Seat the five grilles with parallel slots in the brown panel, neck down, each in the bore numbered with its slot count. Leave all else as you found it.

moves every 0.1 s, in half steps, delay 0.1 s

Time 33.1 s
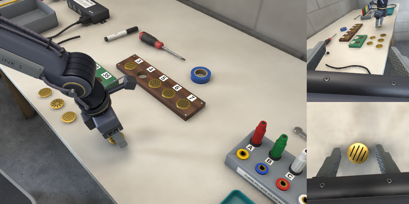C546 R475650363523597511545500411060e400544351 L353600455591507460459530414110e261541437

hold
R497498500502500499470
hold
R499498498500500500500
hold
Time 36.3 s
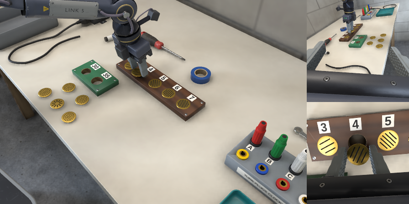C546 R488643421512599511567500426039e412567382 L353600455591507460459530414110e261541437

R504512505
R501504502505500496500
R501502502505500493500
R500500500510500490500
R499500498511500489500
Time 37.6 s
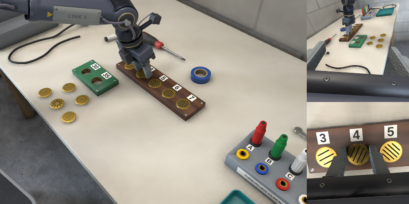C546 R489646422519597517567500426039e410564380 L353600455591507460459530414110e261541437

hold
hold
hold
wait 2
R498474497
R491446492
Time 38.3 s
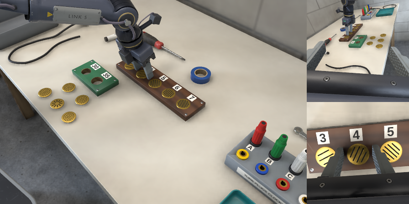C546 R489644422519597517567500426049e410563380 L353600455591507460459530414110e261541437

R479426481
R466422470
R460426463
R460438463e465452456
R468454472
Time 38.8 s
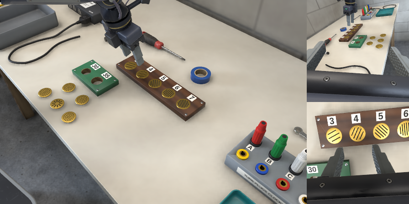C546 R481624414519596518567500426049e400550370 L353600455591507460459530414110e261541437

R479472483
R490488490
R496494495
hold
hold
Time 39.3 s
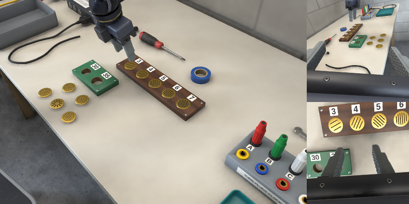C546 R478621412519597517567500426049e398547367 L353600455591507460459530414110e261541437

hold
hold
hold
hold
hold
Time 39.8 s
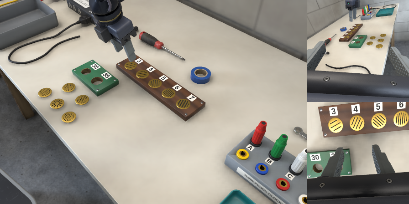C546 R478621412519597517567500426049e398547367 L353600455591507460459530414110e261541437

hold
hold
hold
hold
hold
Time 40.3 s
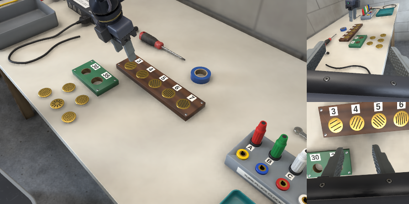C546 R478621412519597517567500426049e398547367 L353600455591507460459530414110e261541437

done
